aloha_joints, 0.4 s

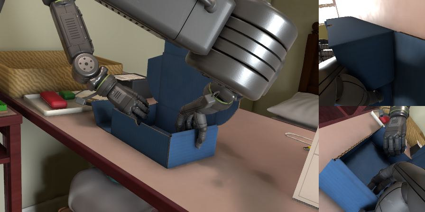R joints 60 37 -79 80 100 -55 -66, 519 -105 847, 7 1 -100, -7 100 0, 35, tips 13 18 104, 18 65 105, 3 66 105, -11 62 102, -23 64 92. L joints 90 32 -146 103 137 33 -111, 528 106 834, 81 2 -59, 6 99 11, 0, tips 16 -35 105, 24 -45 105, 4 -43 104, -10 -41 102, -23 -41 92. Torso joints 762. Base. Camera -1 -614 1124, 61 74 -27, 79 -61 10
[1.574, 0.553, -2.540, 1.791, 2.399, 0.580, -1.935, 0.00, 0.016, -0.035, 0.105, 0.024, -0.045, 0.105, 0.004, -0.043, 0.104, -0.010, -0.041, 0.102, -0.023, -0.041, 0.092, 1.044, 0.652, -1.382, 1.397, 1.745, -0.959, -1.150, 0.44, 0.013, 0.018, 0.104, 0.018, 0.065, 0.105, 0.003, 0.066, 0.105, -0.011, 0.062, 0.102, -0.023, 0.064, 0.092, 0.762, 0.000, 0.000, 0.000]

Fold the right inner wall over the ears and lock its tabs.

[1.549, 0.555, -2.535, 1.780, 2.365, 0.601, -1.938, 0.00, 0.017, -0.067, 0.087, 0.016, -0.031, 0.098, 0.004, -0.038, 0.101, -0.009, -0.038, 0.100, -0.023, -0.041, 0.092, 0.970, 0.725, -1.377, 1.515, 1.610, -0.759, -1.224, 0.30, 0.013, 0.023, 0.103, 0.017, 0.059, 0.105, 0.003, 0.061, 0.105, -0.011, 0.058, 0.102, -0.023, 0.059, 0.092, 0.761, 0.000, 0.000, 0.000]
